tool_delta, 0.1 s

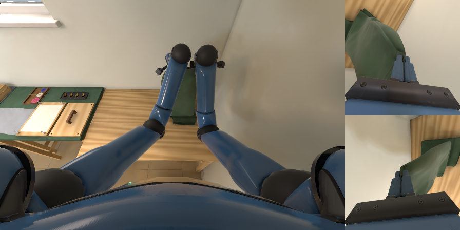R 132 419 567, 4 73 68, 8 67 -73, 6. L -14 432 580, -21 75 62, -35 -65 67, 6. Base. Head 0 57. Camera 1755, 0 84 54, 100 0 0

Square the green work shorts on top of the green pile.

R492494483503502499497 L510508488498501498497 B500500500
